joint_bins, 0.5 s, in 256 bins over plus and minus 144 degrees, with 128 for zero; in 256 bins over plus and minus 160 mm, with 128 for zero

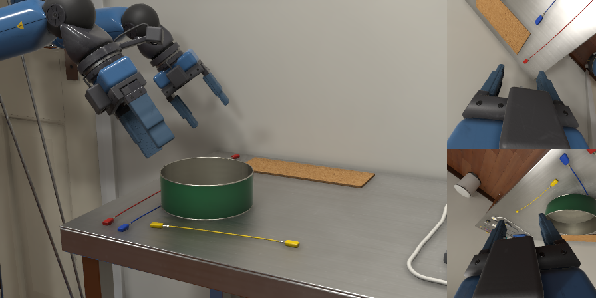R joints -12 2 103 -2 -69 137, 564 -118 150, 57 9 -81, -69 59 -42, 71. L joints -3 -21 116 -19 -65 -58, 419 267 109, 52 28 -81, -73 -35 -59, 71. Torso joints 786. Camera 1107 -862 389, -48 83 -27, 87 50 -2

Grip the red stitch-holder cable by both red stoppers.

112 125 124 97 127 133 94 121 133 118 108 125 185 94 128
